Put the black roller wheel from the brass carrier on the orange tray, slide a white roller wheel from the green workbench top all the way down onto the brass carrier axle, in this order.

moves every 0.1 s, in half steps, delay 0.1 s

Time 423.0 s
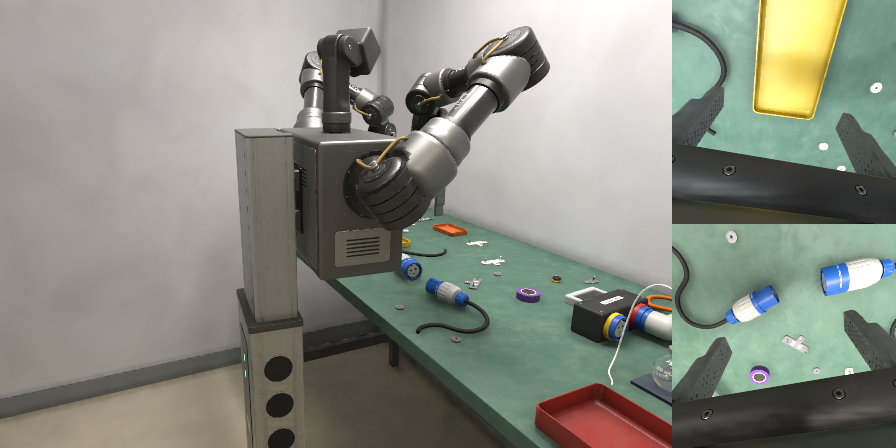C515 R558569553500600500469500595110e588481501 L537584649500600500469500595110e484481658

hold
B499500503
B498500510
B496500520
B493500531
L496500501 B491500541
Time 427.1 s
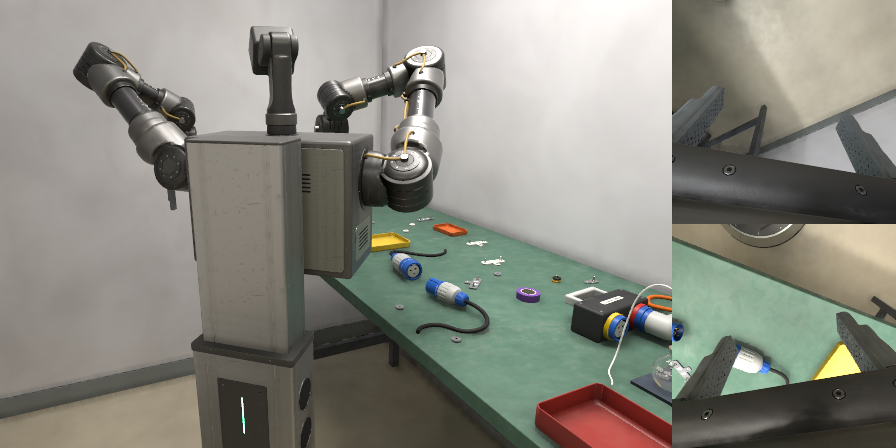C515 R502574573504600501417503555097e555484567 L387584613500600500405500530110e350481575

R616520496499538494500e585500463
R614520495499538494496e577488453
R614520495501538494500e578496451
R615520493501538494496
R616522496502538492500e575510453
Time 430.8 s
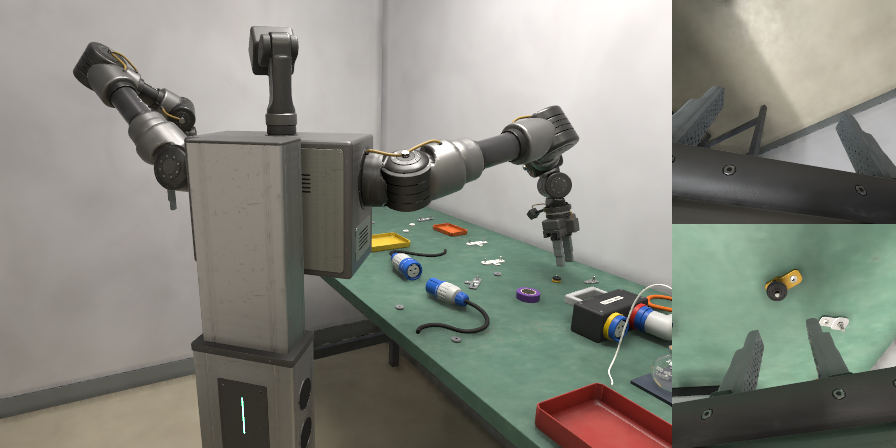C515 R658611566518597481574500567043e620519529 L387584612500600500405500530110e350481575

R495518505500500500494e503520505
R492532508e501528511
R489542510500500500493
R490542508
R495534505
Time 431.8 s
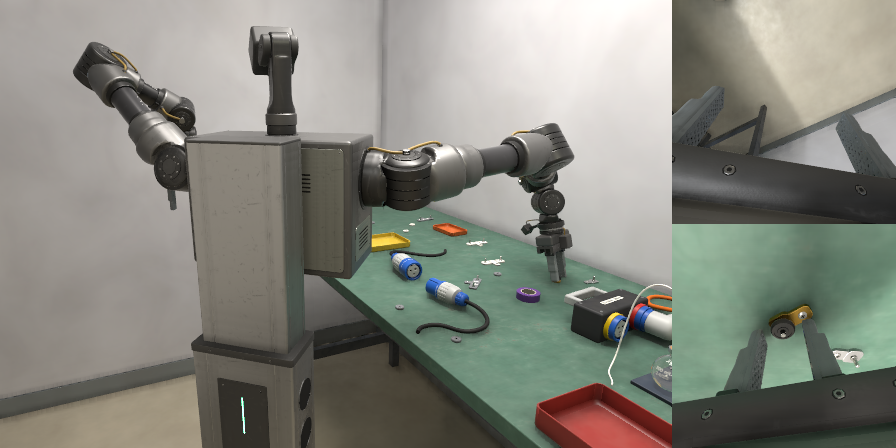C515 R656623568517597480574500567036e620529532 L387584613500600500405500530110e350481575

R500498500500500500464
hold
hold
hold
hold
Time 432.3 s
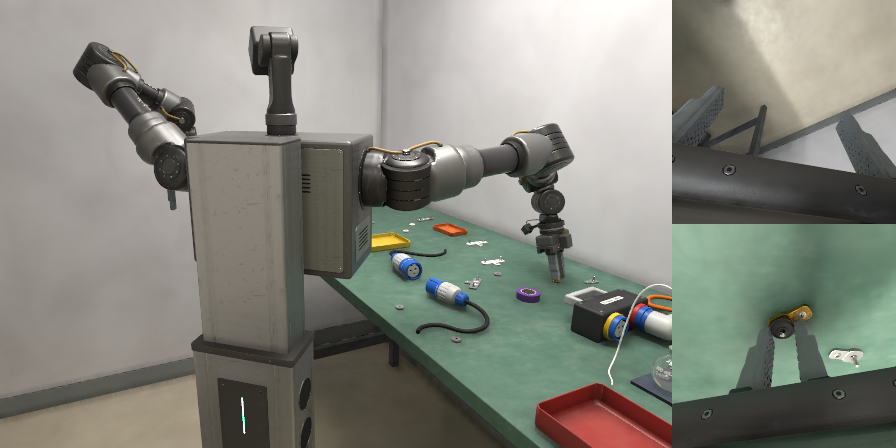C515 R656623568517597480574500567021e620529532 L387584612500600500405500530110e350481575

hold
R500494500
R500486500
R500478500
R498474500
R498464500
R500458500
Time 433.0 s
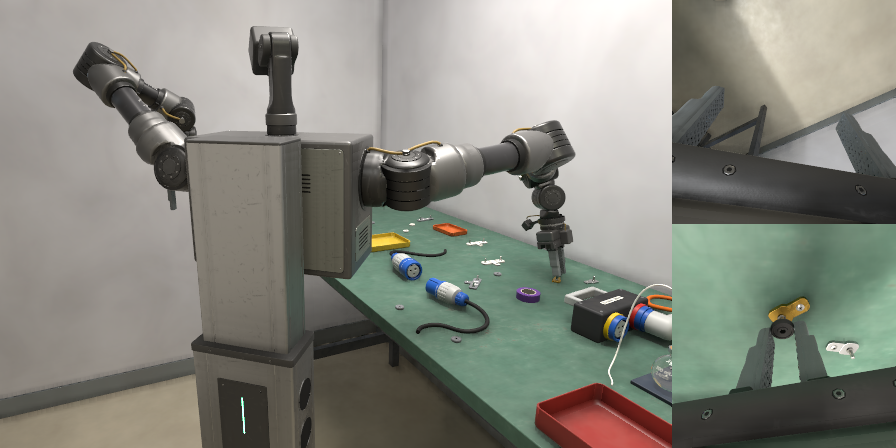C515 R655618568517597480574500567021e620526531 L387584612500600500405500530110e350481575

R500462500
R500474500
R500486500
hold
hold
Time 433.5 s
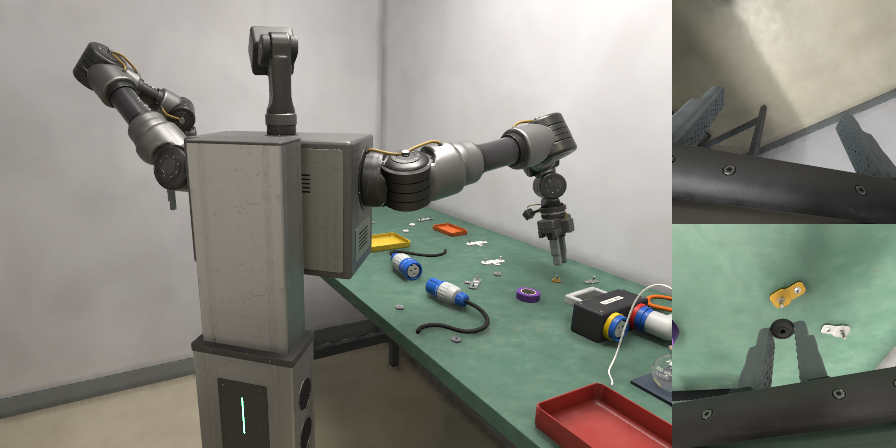C515 R656611568517597480574500567021e620523530 L387584612500600500405500530110e350481575

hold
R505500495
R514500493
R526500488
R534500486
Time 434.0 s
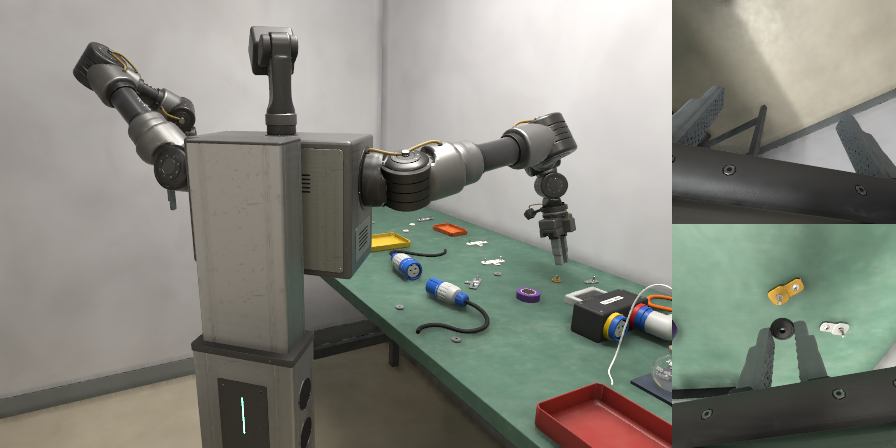C515 R657611567517597480574500567021e620523530 L387584613500600500405500530110e350481575

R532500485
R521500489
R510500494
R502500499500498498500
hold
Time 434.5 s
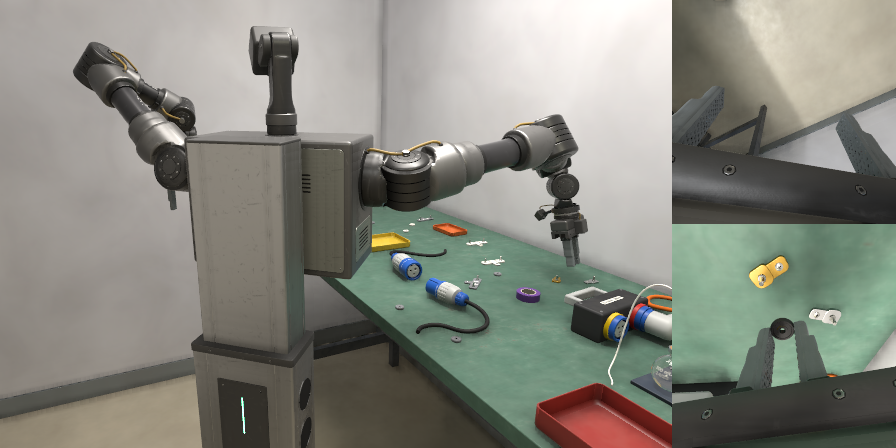C515 R663611565517597480574500567021e621524530 L387584612500600500405500530110e350481575

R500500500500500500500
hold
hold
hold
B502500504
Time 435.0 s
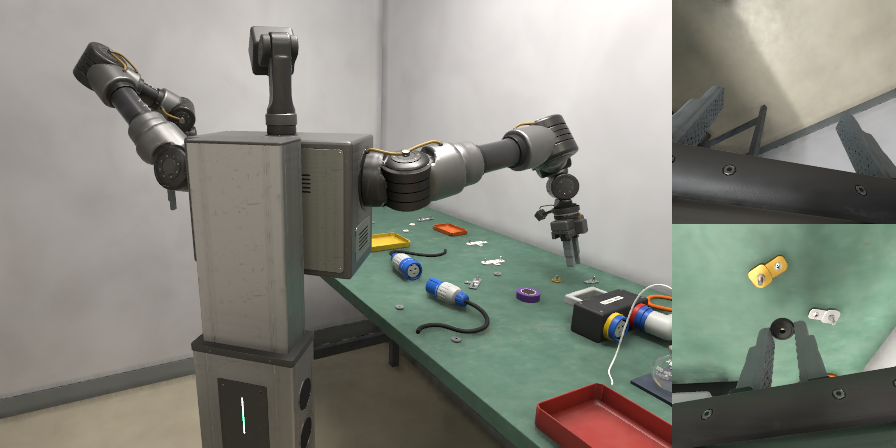C515 R663611565518597481574500567021e621524530 L387584613500600500405500530110e350481575

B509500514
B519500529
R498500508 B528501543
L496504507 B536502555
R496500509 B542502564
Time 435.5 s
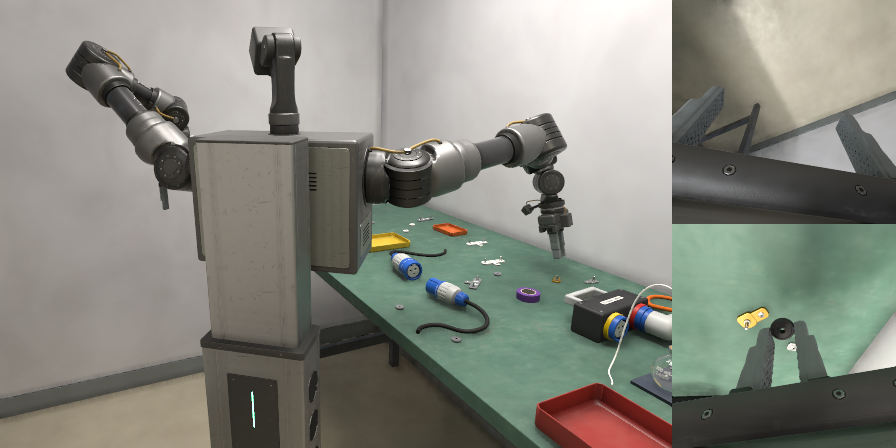C515 R659611586519597483568500573021e620524548 L381583612500600500403500523110e346481572

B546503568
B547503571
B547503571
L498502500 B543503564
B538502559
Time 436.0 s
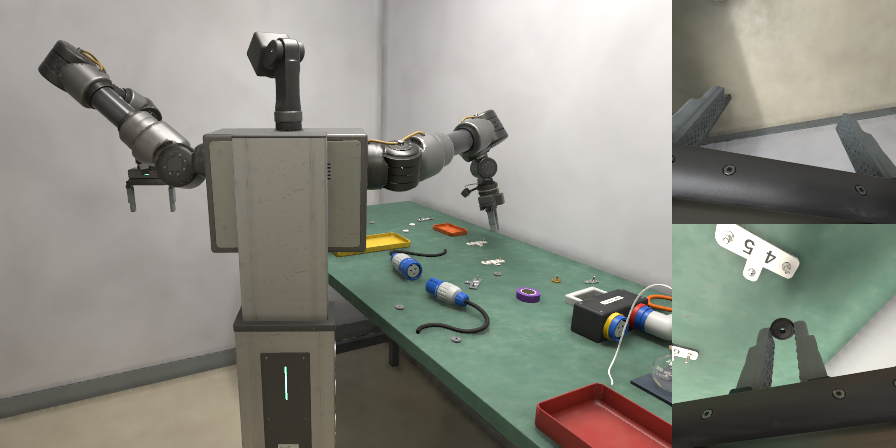C515 R633612656523596487548500588021e605524609 L357584611500600500400500497110e334481562

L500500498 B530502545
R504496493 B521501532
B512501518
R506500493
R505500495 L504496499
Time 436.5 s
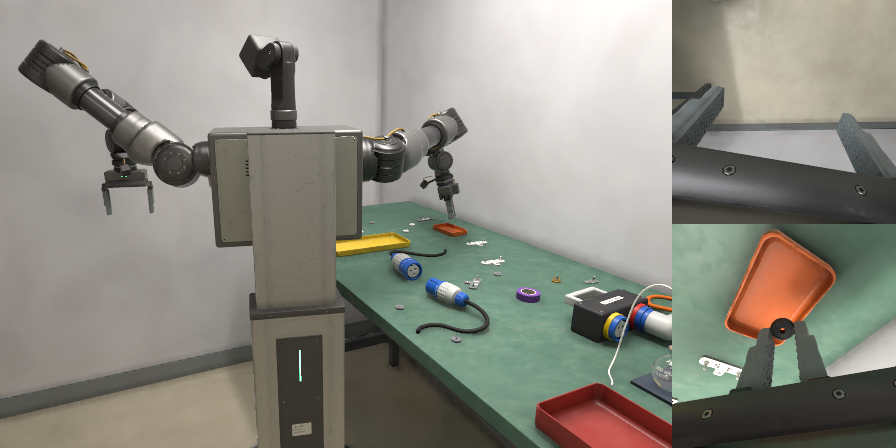C515 R609611694525596491534500594021e589524643 L344584606500600500402500482110e329481555

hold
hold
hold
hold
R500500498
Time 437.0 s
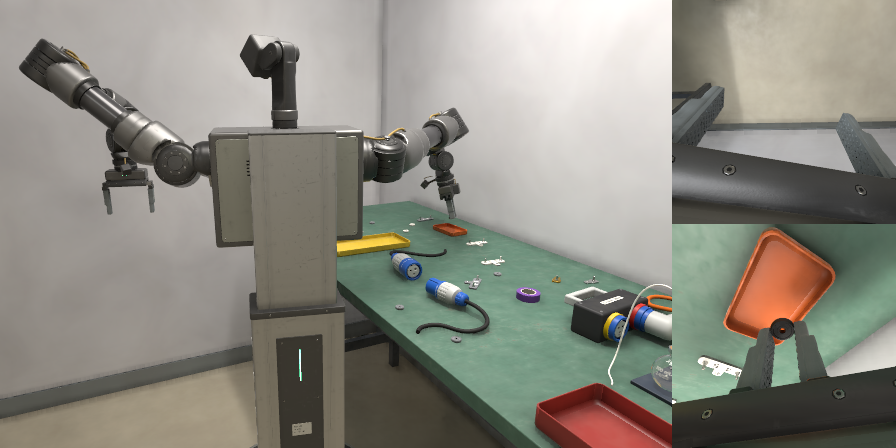C515 R610611694525597491534500594021e589524643 L344584607500600500402500482110e329481555

hold
hold
hold
R499506494 B500500500
R501514488
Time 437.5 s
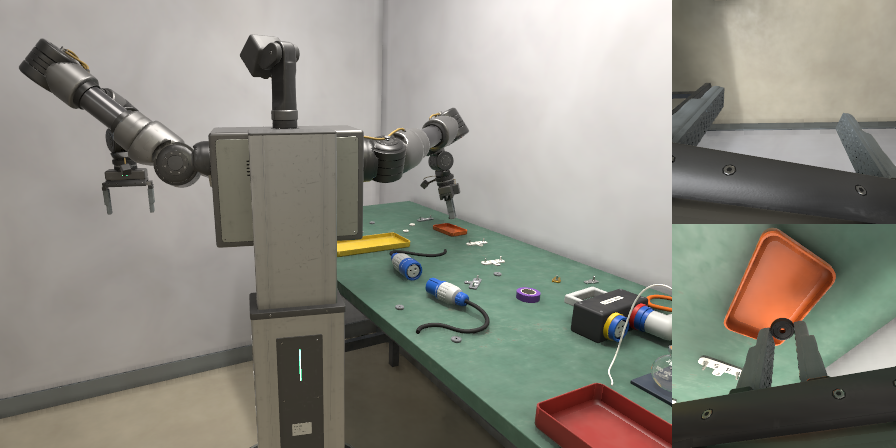C515 R610611694525597491533500594021e590524643 L344584606500600500402500482110e329481555

R503530488
R502544492
R501548496
R500542500
R500528502
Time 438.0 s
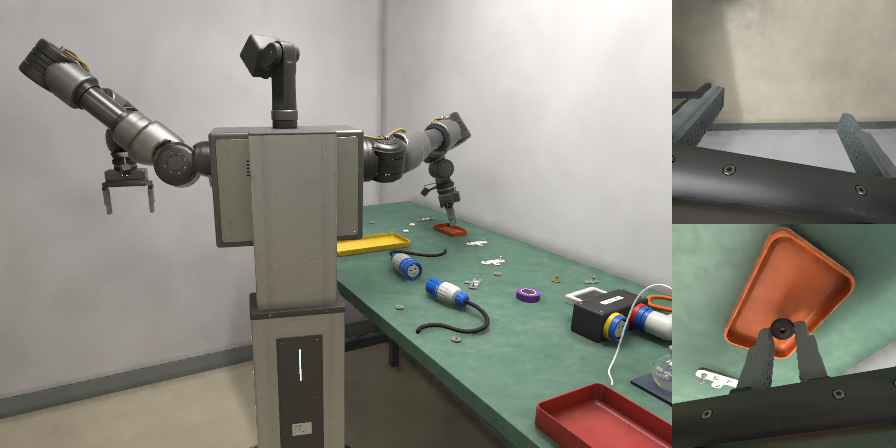C515 R610619691525596491534500594021e591528642 L344583606500600500402500482110e329481555

R498518500500500500510
R500508500
R500504500
hold
hold
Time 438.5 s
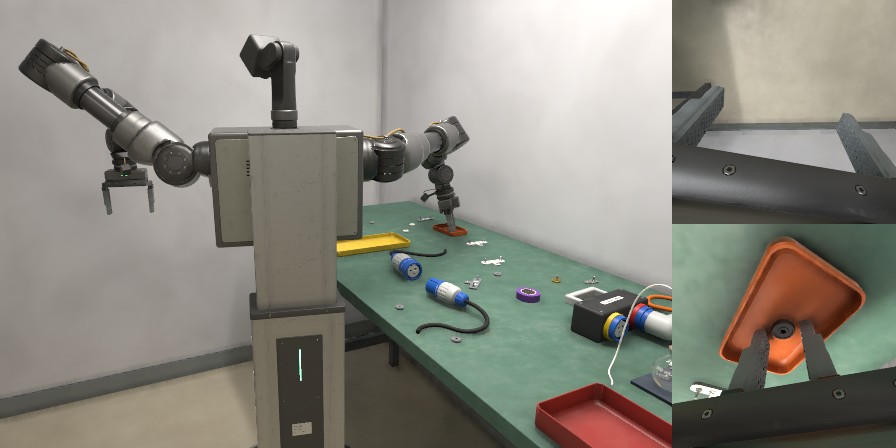C515 R610624692525596491534500594031e590531643 L344584606500600500402500482110e329481555

hold
R500488500
R498472500
R484450500
R463438501500500500504
R431454504
R402482507500500500504
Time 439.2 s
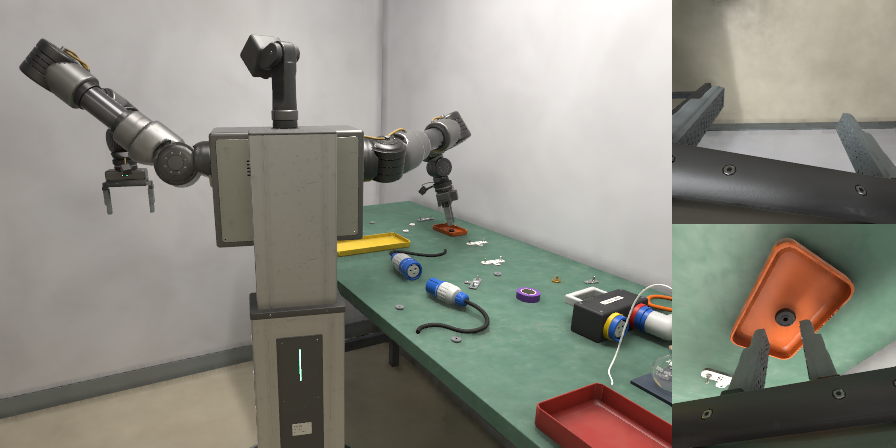C515 R607615692525597491534500594035e591525642 L345583606500600500402500482110e329481555

R387500507
R385504507
R391502506500502500500
R402502505500502502503e450486529
R427502503
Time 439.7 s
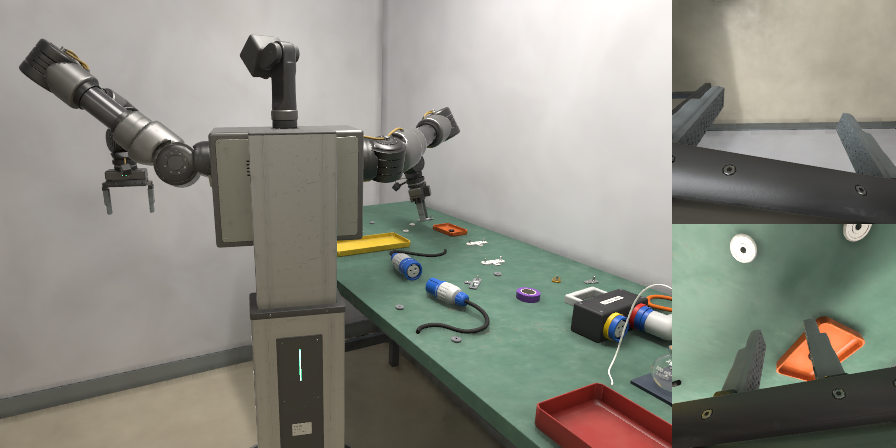C515 R578613694525596491534500594042e580522649 L344584606500600500402500482110e329481555

R454500503
R479500501
hold
R502500499500500500500
R500500500
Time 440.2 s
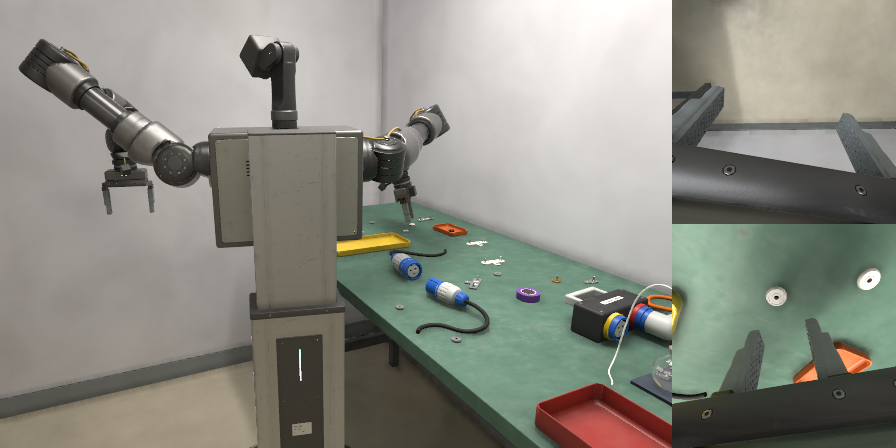C515 R570614694524597491534500594042e576521651 L344584606500600500402500482110e329481555

hold
R498504500
R498510500
R494522501500500500495
R489536501
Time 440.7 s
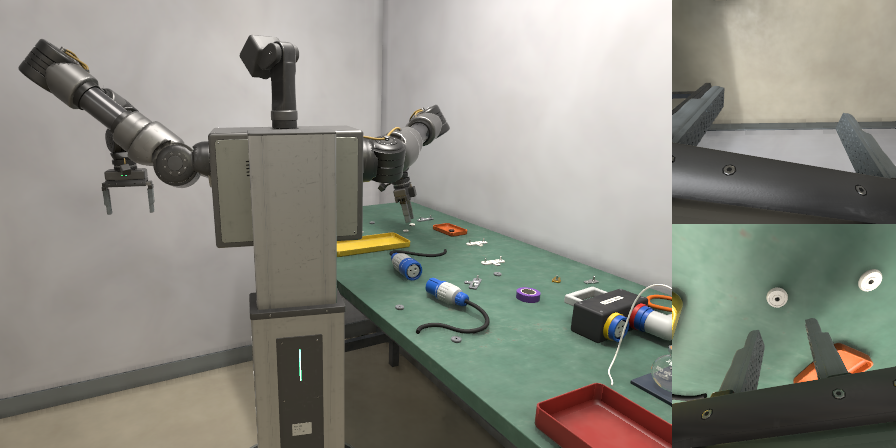C515 R569614694524597491534500594042e576522651 L344584606500600500402500482110e329481555

R489540501500500500497
R492536500
R496528499
R500520500
R500514500
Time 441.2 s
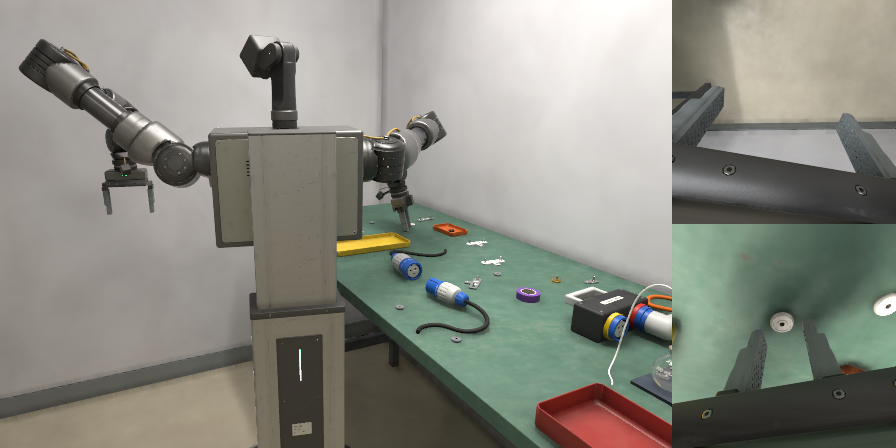C515 R567623694525597491534500594036e574527653 L344584606500600500402500482110e329481555

hold
R500502500
R500500500500500500464
hold
hold
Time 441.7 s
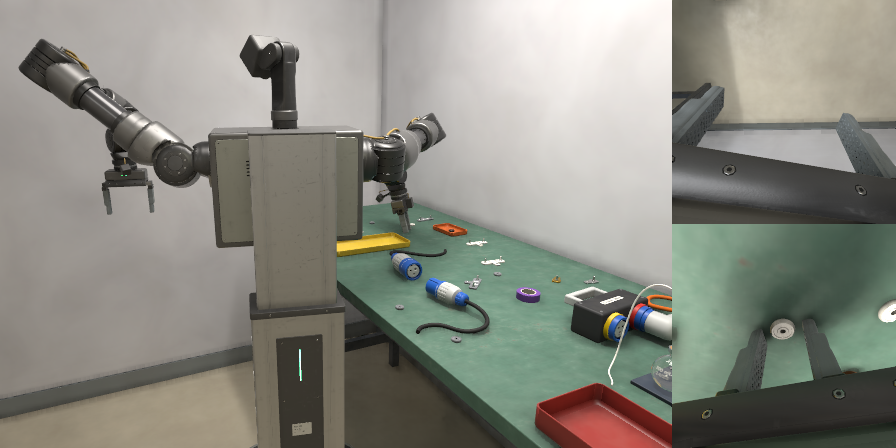C515 R567625694524597491534500594025e574528653 L344584606500600500402500482110e329481555

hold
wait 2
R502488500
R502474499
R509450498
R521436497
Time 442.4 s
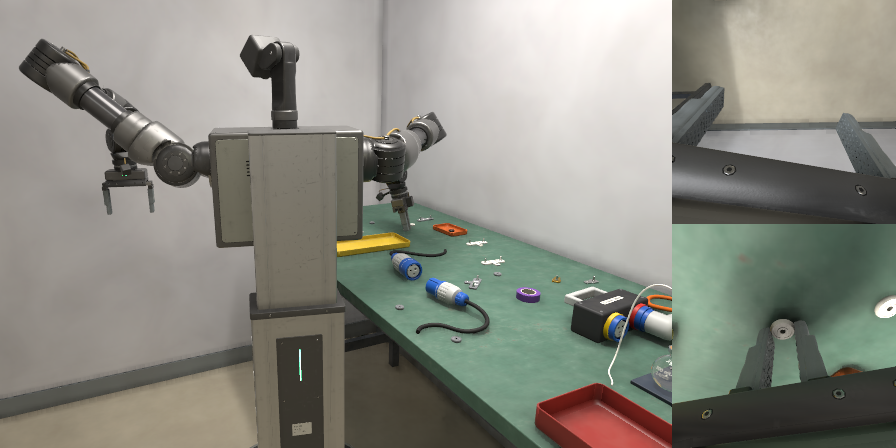C515 R568622694524597491534500594021e574527653 L344584606500600500402500482110e329481555

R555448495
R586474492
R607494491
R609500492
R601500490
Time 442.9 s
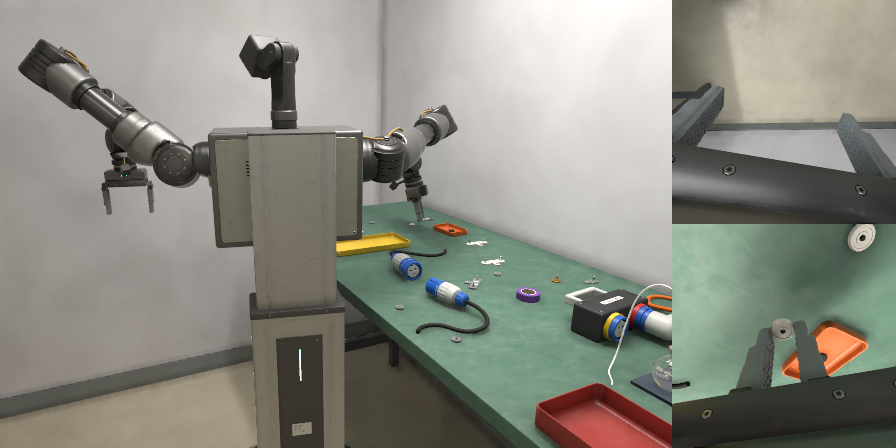C515 R583613693524597491534500594021e583522647 L344584606500600500402500482110e329481555

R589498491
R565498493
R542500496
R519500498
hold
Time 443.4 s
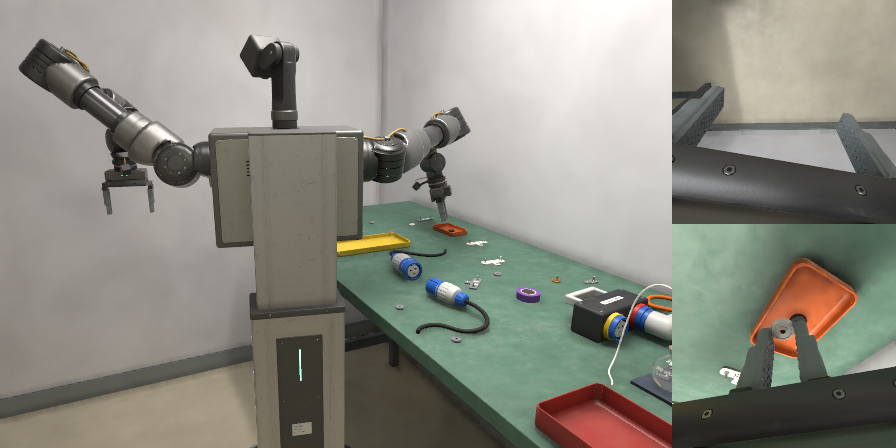C515 R603613691524597491534500594021e591523642 L344583606500600500402500482110e329481555

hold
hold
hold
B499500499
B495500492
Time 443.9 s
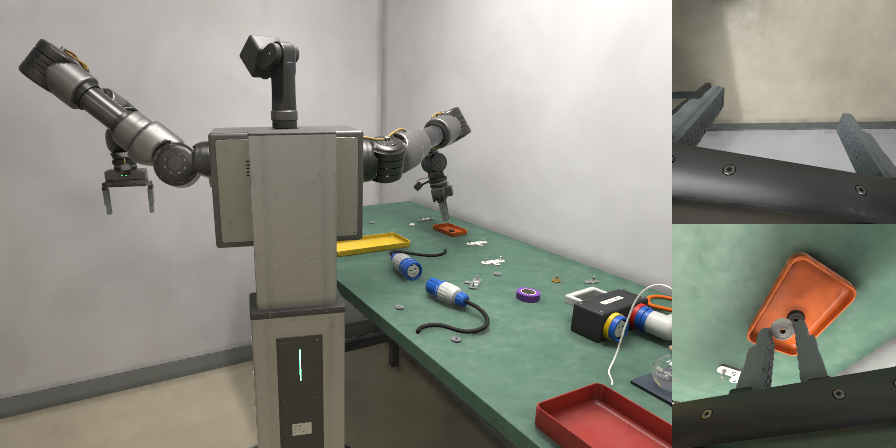C515 R603613691524597491534500594021e591523641 L344584606500600500402500482110e329481555

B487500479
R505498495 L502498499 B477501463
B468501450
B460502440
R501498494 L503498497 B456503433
